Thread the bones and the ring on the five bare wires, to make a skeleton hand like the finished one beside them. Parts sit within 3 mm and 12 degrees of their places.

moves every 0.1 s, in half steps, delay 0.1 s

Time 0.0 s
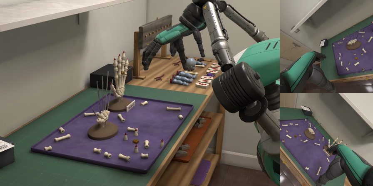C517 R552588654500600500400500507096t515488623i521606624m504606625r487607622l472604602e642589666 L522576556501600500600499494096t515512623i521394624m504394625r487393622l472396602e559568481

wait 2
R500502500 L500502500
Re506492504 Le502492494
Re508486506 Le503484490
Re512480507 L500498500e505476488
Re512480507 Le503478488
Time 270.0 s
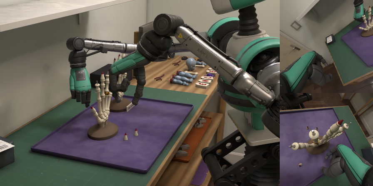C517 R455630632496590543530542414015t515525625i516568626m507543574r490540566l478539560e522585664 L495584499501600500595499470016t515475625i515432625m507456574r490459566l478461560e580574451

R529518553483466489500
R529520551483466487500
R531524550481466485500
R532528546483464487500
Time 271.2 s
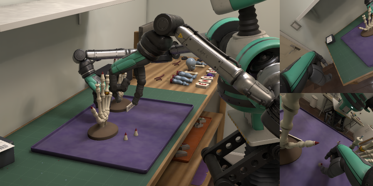C517 R467643651498600505589505455015t515525625i516568626m507543574r490540566l478539560e524587668 L495584499501600500595499470016t515475625i515432625m507456574r490459566l478461560e580573451

R500498502492482496500
R498500500496490498500
hold
hold
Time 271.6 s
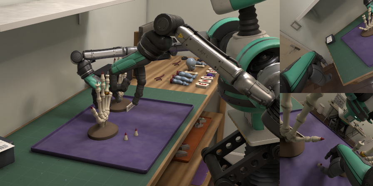C517 R467643651500600500594500466015t515525625i516568626m507543574r490540566l478539560e523586665 L495584499501600500595499470016t515475625i515432625m507456574r490459566l478461560e580574451

R502498502
hold
hold
R500518500
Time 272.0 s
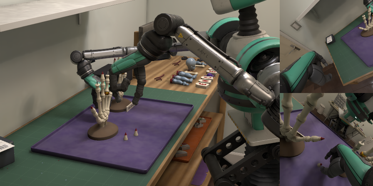C517 R467642651500600500594500465015t515525625i516568626m507543574r490540566l478539560e523586666 L495584499501600500595499470016t515475625i515432625m507456574r490459566l478461560e580574451

R502536500502500500500
R502540500
R502532500
R500520500
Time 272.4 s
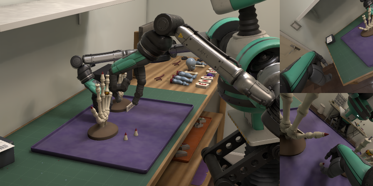C517 R467649651500600501594500465015t515525625i516568626m507543574r490540566l478539560e522588664 L495584499501600500595499470016t515475625i515432625m507456574r490459566l478461560e580574451

R500512500
R500504500
hold
hold
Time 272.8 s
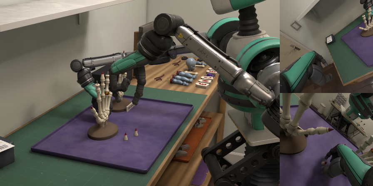C517 R467651651500600501594500465015t515525625i516568626m507543574r490540566l478539560e522589663 L495584499501600500595499470016t515475625i515432625m507456574r490459566l478461560e580574451

Rt500505500i499496500
Rt500507500i500494500
Ri500493500
Rt500506500i501493500
Rt500506500i501493500
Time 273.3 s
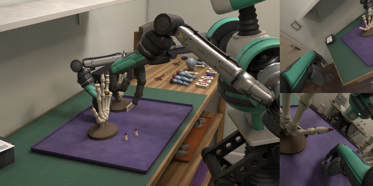C517 R467651651500600501594500465006t515532625i515562626m507543574r490540566l478539560e522589663 L495584499501600500595499470016t515475625i515432625m507456574r490459566l478461560e580574451

Rt500506500i501493500
Ri500494499
Rt501505498i501494498
Rt501510496i502490496m500500497r500500497l501501498
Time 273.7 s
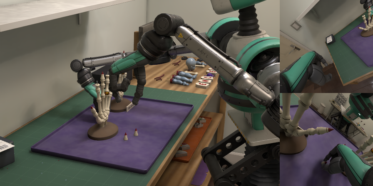C517 R467651651500600501594500465001t515535626i516558627m507543574r490540566l478539560e522589663 L495584499501600500595499470016t515475625i515432625m507456574r490459566l478461560e580574451

Rl501501497
Rt501512497i501489497m500500497r500500497
Rt501511497m500500497r500500497l501500498
Rm500500497r500500497l501500498
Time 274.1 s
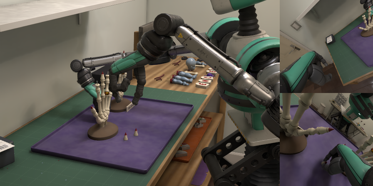C517 R467651651500600501594500465000t515536625i516557626m507543571r490540563l479540557e522589663 L495584499501600500595499470016t515475625i515432625m507456574r490459566l478461560e580574451

hold
Ri502489496m500500497r500501497l500500498
R500498500
R500488500m500500497r500501497l500500498e498488502
